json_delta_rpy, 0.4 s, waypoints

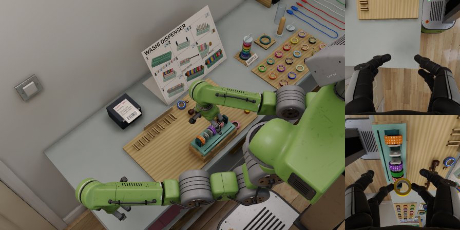R 438 28 163, 0 -23 -97, 100 1 0, 99, tips 18 -69 146, 18 45 147, -18 26 147, -18 -27 147. L 405 533 207, 9 -24 -97, -100 -1 -9, 49, tips 18 33 146, 18 -33 147, -18 -66 146, -18 46 147. Base. Camera -86 640 1462, 42 -33 -84, -68 -74 -5

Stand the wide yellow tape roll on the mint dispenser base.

{"right": {"position": {"x": -16.8, "y": 48.2, "z": -27.7}, "rotation": {"roll": -20.0, "pitch": -0.4, "yaw": 0.1}, "grip": 0.79, "thumb": {"thumb_x": 0.0, "thumb_y": -0.2, "thumb_z": -0.1}, "index": {"index_x": 0.0, "index_y": -0.2, "index_z": -0.1}, "middle": {"middle_x": 0.0, "middle_y": -12.6, "middle_z": -3.0}, "ring": {"ring_x": 0.0, "ring_y": 12.4, "ring_z": -2.9}}, "left": {"position": {"x": -0.1, "y": 0.2, "z": -0.2}, "rotation": {"roll": -0.1, "pitch": 0.0, "yaw": 0.0}, "thumb": {"thumb_x": 0.0, "thumb_y": -0.1, "thumb_z": 0.0}, "index": {"index_x": 0.0, "index_y": -0.6, "index_z": -0.2}, "ring": {"ring_x": 0.0, "ring_y": 0.1, "ring_z": -0.1}}, "base": {"forward": 0.0, "left": 0.1, "turn_left": 0.0}}
